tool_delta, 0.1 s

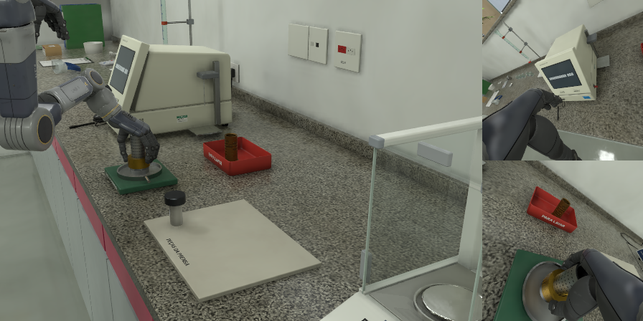R -290 481 1344, -1 100 1, 100 1 7, 51, tips 15 14 124, 21 81 125, 4 81 125, -12 75 122, -27 77 109. L -562 180 1547, 0 100 0, -48 0 -88, 96, tips 15 12 123, 21 -106 124, 4 -106 125, -13 -107 122, -28 -104 102. Base. Camera 550, 0 35 94, 100 1 0

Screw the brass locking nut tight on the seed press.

R500501500500499557485t503535491i499481497m501489498r500500500l500500500 L500499500500500500500 B500500500
